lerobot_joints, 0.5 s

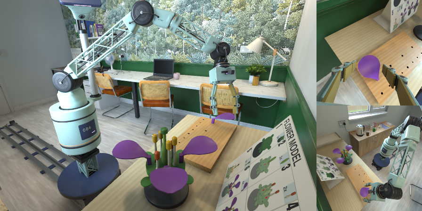R joints -28 53 69 -29 57 91, 973 341 116, 26 -32 -91, -74 -68 3, 105. Torso joints 31. Camera 1133 -546 493, -53 76 -37, 83 56 -4
{"j1.pos": -27.7, "j2.pos": 52.9, "j3.pos": 69.2, "j4.pos": -29.0, "j5.pos": 56.7, "j6.pos": 90.7, "grip.pos": 60, "t1.pos": 30.8}

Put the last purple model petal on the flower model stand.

{"j1.pos": -27.2, "j2.pos": 53.9, "j3.pos": 70.1, "j4.pos": -29.3, "j5.pos": 54.4, "j6.pos": 91.0, "grip.pos": 60, "t1.pos": 30.7}
